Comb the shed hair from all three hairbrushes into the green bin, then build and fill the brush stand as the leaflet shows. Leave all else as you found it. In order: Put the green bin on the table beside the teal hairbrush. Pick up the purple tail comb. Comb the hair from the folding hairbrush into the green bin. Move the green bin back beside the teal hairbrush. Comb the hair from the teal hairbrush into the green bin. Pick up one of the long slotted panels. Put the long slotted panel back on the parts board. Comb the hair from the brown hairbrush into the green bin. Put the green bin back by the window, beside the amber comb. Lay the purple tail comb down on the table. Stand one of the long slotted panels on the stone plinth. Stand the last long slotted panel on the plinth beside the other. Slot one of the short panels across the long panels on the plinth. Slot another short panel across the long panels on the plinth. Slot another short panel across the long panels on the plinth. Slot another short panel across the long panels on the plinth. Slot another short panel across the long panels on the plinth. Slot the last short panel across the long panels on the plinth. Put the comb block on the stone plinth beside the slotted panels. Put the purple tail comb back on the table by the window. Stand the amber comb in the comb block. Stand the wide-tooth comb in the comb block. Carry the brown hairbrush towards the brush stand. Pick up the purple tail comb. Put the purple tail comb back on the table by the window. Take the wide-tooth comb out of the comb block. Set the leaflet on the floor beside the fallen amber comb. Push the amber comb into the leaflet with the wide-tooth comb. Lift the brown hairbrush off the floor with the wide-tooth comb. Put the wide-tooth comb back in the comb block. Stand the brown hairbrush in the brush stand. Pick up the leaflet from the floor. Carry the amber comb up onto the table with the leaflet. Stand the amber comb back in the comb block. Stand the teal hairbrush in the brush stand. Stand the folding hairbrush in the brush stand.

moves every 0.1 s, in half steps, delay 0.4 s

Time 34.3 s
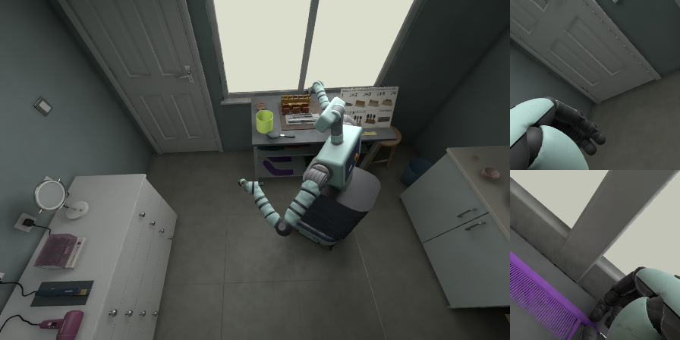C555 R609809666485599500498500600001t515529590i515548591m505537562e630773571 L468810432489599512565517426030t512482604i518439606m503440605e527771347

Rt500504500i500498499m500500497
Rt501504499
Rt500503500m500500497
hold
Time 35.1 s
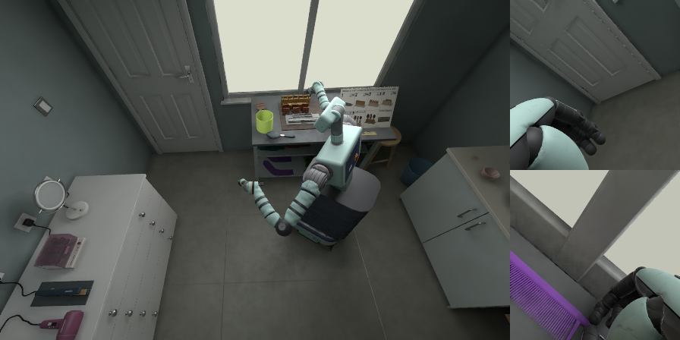C555 R609809666485599500498500600000t515529589i516543590m505537559e630773571 L468810432489599512565517426030t512482604i518439606m503440605e527771347

hold
Rt501504499m500501498
hold
hold
R502500499
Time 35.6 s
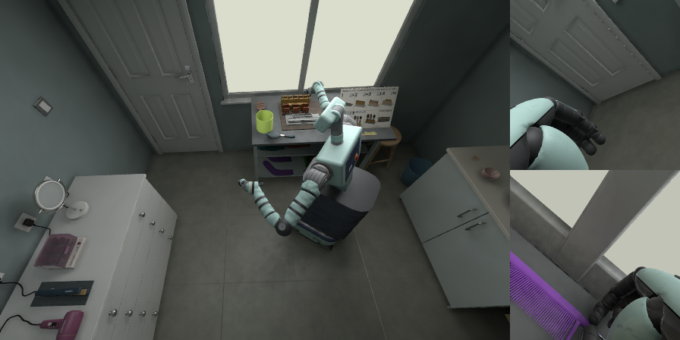C555 R609809666485599500498500600000t515529589i516543591m505537555e630773571 L468810432489599512565517426030t512482604i518439606m503440605e527771347

R502498499
R502496499
R502492499
R500484497t500503499
R500478497t500502500i500498500m500500501
R500474497m500499502
R502470499i500498499m500499503
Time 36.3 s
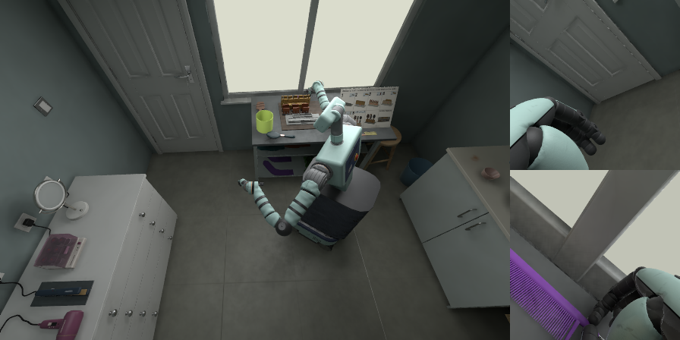C555 R609809666485599500498500600000t515530590i516543591m505538553e630773571 L468810433489599512565517426030t512482604i518439606m503440605e527771347

R500472497t500503499i501497498
R500474497
R500478497
R502484499
